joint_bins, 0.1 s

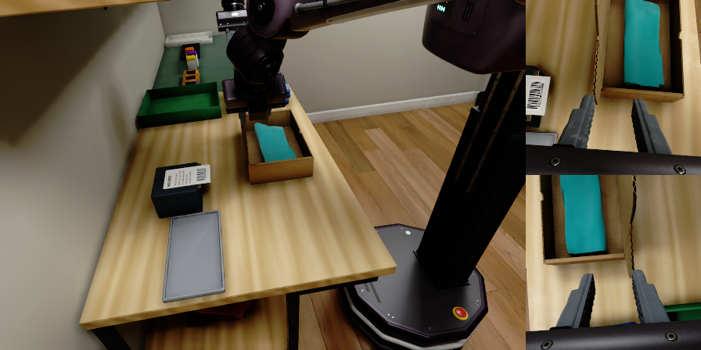R joints 111 47 -123 61 -75 46 14, 577 -345 252, -1 44 -90, 100 2 0, 36. L joints 105 37 -115 86 -41 35 63, 572 62 239, 1 -61 -80, -100 -2 0, 36. Torso joints 775. Base. Camera 606 658 548, -6 -78 -62, -99 12 -6

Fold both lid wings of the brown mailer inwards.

128 121 123 119 129 135 126 84 127 126 127 122 128 131 126 84 128 128 128 128
